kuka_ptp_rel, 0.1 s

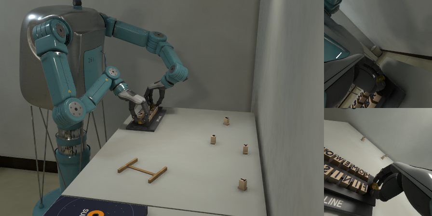R joints 30 27 -68 131 -18 -108 78, 382 -109 44, 15 -4 -99, 95 -26 16, 20, tips 15 30 124, 24 65 125, 6 64 125. L joints 82 12 -101 71 110 -106 -137, 388 117 43, -16 6 -99, 94 -30 -17, 18, tips 15 -31 123, 24 -63 125, 7 -66 126. Torso joints 267. Base. Camera 762 -1433 564, -20 93 -32, 98 21 0

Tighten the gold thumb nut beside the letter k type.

R: PTP_REL {A1 0.37, A2 1.82, A3 -0.03, A4 1.32, A5 1.61, A6 2.49, A7 -1.69}
R: GRIP(5.8)
R: SET_thumb({thumb_x -1.0, thumb_y -7.0, thumb_z 2.0})
R: SET_index({index_x 1.0, index_y 3.0, index_z 1.0})
R: SET_middle({middle_x 0.0, middle_y 2.0, middle_z 1.0})
L: PTP_REL {A1 -0.13, A2 1.01, A3 0.81, A4 0.43, A5 0.94, A6 0.77, A7 2.20}
L: GRIP(4.4)
L: SET_thumb({thumb_x 2.0, thumb_y 6.0, thumb_z 2.0})
L: SET_index({index_x 1.0, index_y -2.0, index_z 1.0})
L: SET_middle({middle_x 0.0, middle_y -5.0, middle_z 2.0})
